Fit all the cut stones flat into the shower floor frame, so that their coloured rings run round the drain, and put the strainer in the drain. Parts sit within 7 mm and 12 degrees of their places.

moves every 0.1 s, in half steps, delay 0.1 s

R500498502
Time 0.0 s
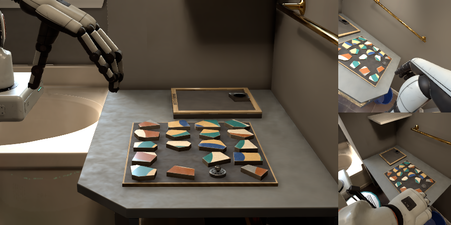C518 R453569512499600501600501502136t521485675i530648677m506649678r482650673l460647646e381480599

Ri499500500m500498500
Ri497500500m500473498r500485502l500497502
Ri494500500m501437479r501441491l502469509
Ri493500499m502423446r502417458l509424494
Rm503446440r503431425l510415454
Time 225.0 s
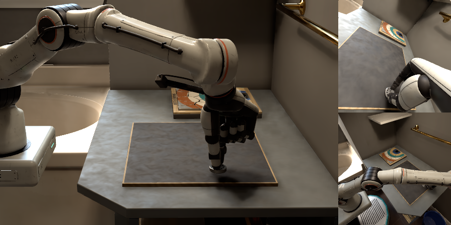C518 R530617531499600500538500593000t522551676i523581678m509563591r486559580l469559573e439547559

R513472571
R518488598r499501499
R523498619
R526498628
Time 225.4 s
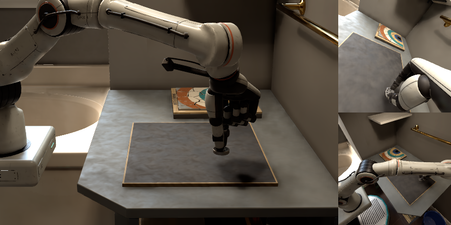C518 R534614550499600500537501593000t522551676i523581678m509564589r486561579l469560572e438538569

R525496634
R525496634
R525496632
R527498632
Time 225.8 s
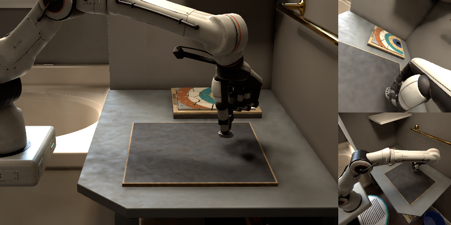C518 R540614579498600499537501593000t522551676i523581678m509564589r485561579l469560572e437532582

R527496634
R527498632
R527498632
R527498632
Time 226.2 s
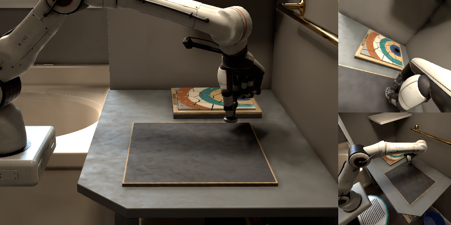C518 R546614607498600499537502593000t522551676i523581678m509564589r485561579l469560572e439531593

R527496634
R527498632
R527498630
R527498632
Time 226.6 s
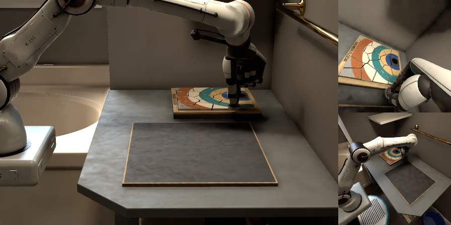C518 R552614636498600499537502593000t522551676i523581678m509564589r485561579l469560572e443534603

R527496630
R528498628
R524500613
R519502594
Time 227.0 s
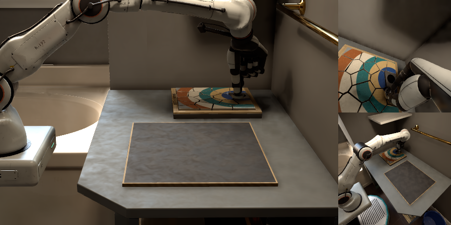C518 R558614663498600498537502593000t522551676i523581678m509564589r485561579l469560572e449543614

R514504565
R508506538
R506502515
hold
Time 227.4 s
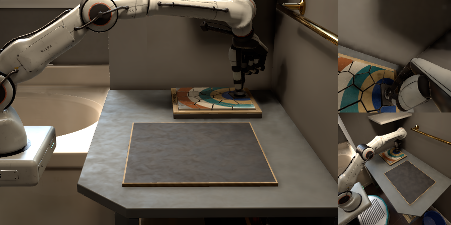C518 R560616674499600499537502593000t522551676i523581678m509564589r485561579l469560572e452547619

hold
R498496498
R498498498500500498500
hold
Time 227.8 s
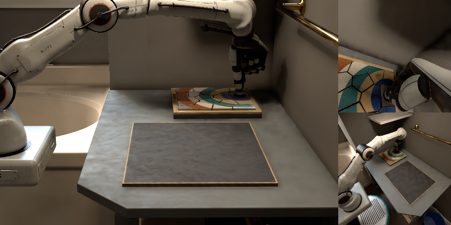C518 R560616674500600499537501593000t522551676i523581678m509564589r485561579l469560572e452547619

hold
R498502498
R498506498502498500500
R498508498
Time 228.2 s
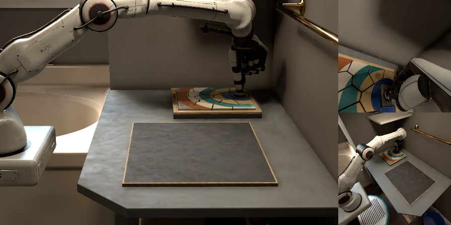C518 R560617674500600499537501593000t522551676i523581678m509564589r485561579l469560572e452547619

R498508498
R496506497
R498496498
hold
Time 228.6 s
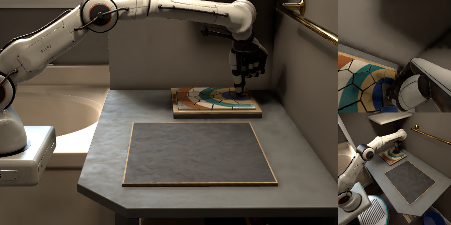C518 R560618674499600500537500593000t522551676i523581678m509564589r485561579l469560572e452547619

hold
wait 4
R496494497
R496492497500502500500
R496494497
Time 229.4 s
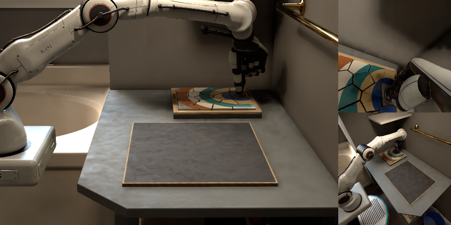C518 R560617673499600500537500593000t522551676i523581678m509564589r485561579l469560572e452547618

R496502499
R498508500
R498508498
R498506498
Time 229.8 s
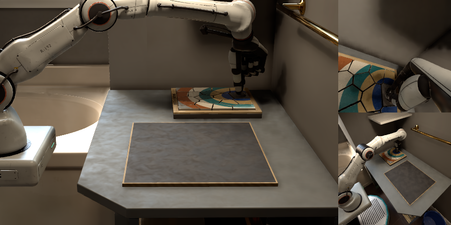C518 R560618674499600500537501593000t521551676i523581678m509564589r485561579l469560572e452547619

R498502498
R498500498
hold
hold
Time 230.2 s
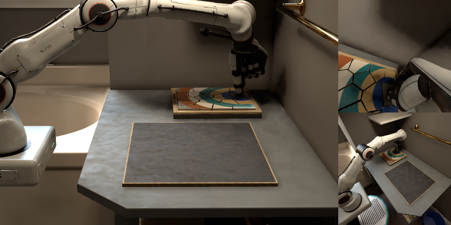C518 R560619673499600500537501593000t521551676i523581678m509564589r485561579l469560572e452547619

hold
hold
Rt502510497
R497496495
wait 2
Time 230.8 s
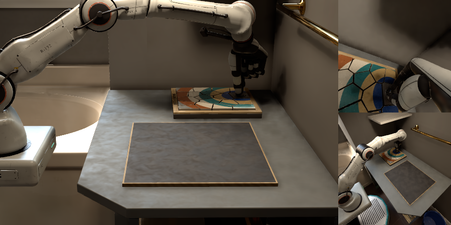C518 R560619673499600500537500593000t522551676i523581678m509564589r485561579l469560572e452547618

hold
Rt501506499i501495499
Rt500501500i500499500
Rt500499500i500501500
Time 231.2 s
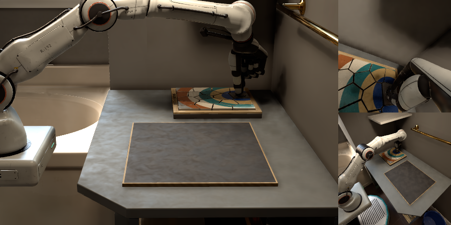C518 R560619673499600500537501593001t522550676i523582678m509564589r485561579l469560572e452547618

Rt500498500i500501500
Rt500498499i500502499
Rt500497500i499503500
Ri499504500
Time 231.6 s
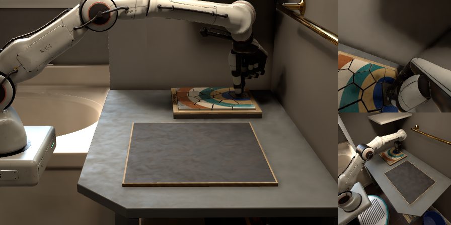C518 R560619673499600500537501593005t522547676i523584678m509564589r485561579l469560572e452547618

Ri499504500m500498504r500499502l501498503
Rt500498500m500499506r500499505l500498505
Ri500502500m500496508r501496507l501497508
Rm500500509r500498508
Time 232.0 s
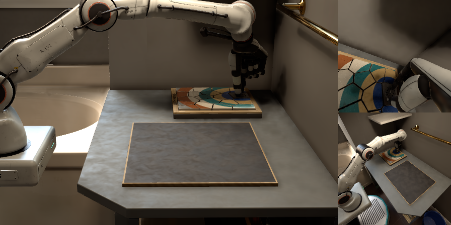C518 R560619673499600500537501593008t522545676i522588678m509561595r486558585l469557577e452547618

Rm500500507r500500506l500500504
Rm500502505r500501505l501500502
Rm499500503r500500503l501499503
Rm499500503r500500503l501499503
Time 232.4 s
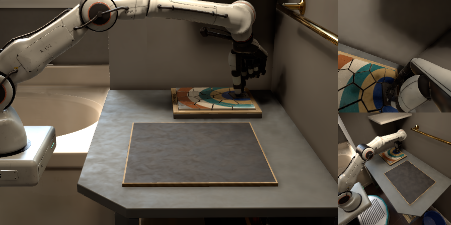C518 R560619673499600500537501593009t522545676i522589678m509562603r486558592l470556582e452547618

R498492498t500494500i499506500m500500503r500499502
R496482497t500488500i499512500
R495474493t500484500i499516500
R492474487500504500500t500482500i500517500
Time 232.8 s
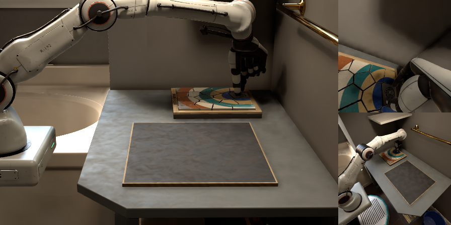C518 R560616673499600500537500593026t522534676i521600678m509562606r486557594l470555584e451546618

R486480473500510500500t500482500i500517500
R477488458500518500500t500482500i500517500
R469490444500522500500t500483500i500517500
R464488435500526500500t500483500i500517500
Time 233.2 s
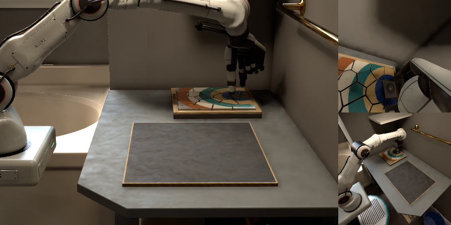C518 R555614665499600500548500588060t521511676i521623678m509562606r486557594l470555584e443535614

R463486431498528500500t500483500i500517500
R461482431498526500500t501488501i500512500
R462480433498526500500t500485499i500510499
R464476433498526502500i500509498
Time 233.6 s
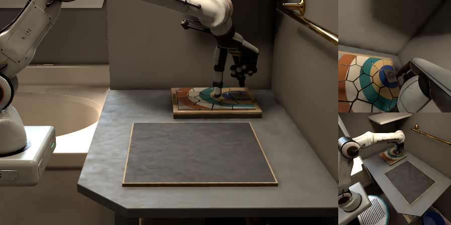C518 R548610650500600500565500576089t522491677i521641678m509562606r486557594l470555584e429523609

R464474435498526502500
R464470435500526502500t500498499
R465470440498524502500t500499500
R472472449498520502500
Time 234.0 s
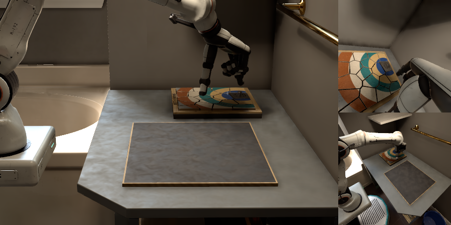C518 R540605636500600500579500561099t521485675i521648676m509562606r486557594l470555584e417516605

R478478460498514502500
R486484473498510500500
R492490487498506500500
hold
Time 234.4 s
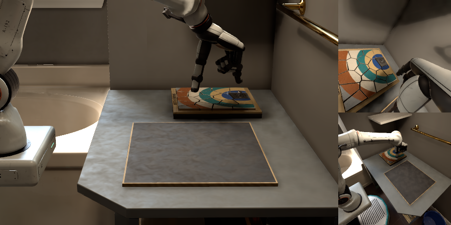C518 R537602630500600500584500554099t521484675i521648676m509562606r486557594l470555584e411513604

hold
R498498500
hold
hold
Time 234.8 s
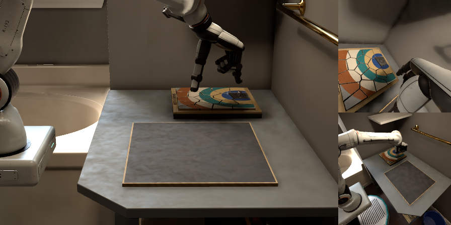C518 R537602630499600499584501554099t521484675i521648676m509562606r486557594l470555584e411514604

hold
hold
hold
hold
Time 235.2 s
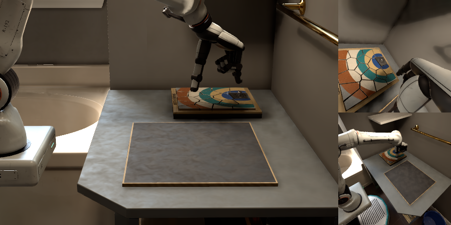C518 R537602630499600499584501554099t521484675i521648676m509562606r486557594l470555584e411514604

hold
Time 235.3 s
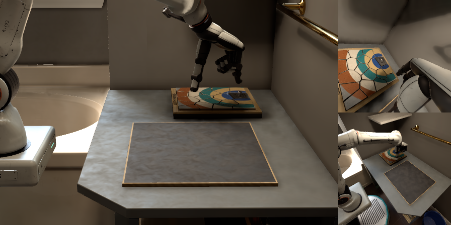C518 R537602630499600499584501554099t521484675i521648676m509562606r486557594l470555584e411514604

hold
hold
hold
hold
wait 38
done
